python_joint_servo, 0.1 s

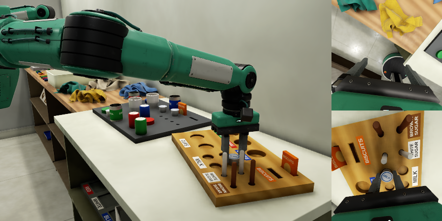R joints 78 97 -94 85 -87 75 -63, 389 -746 44, 0 0 -100, -77 64 0, 34. L joints 105 58 -92 113 102 -97 56, 517 287 241, 0 0 -100, 0 -100 0, 110. Torso joints 584. Base. Camera -272 -1045 378, 75 60 -28, 62 -79 -2
right.servo_j([1.370, 1.697, -1.637, 1.490, -1.523, 1.301, -1.097])
right.gripper.move(0.034)
left.servo_j([1.831, 1.015, -1.602, 1.975, 1.773, -1.690, 0.970])
left.gripper.move(0.110)
torso.move(0.584)
base.move(0.000, 0.000, 0.000)

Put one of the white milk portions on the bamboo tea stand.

right.servo_j([1.366, 1.694, -1.640, 1.489, -1.522, 1.294, -1.095])
right.gripper.move(0.031)
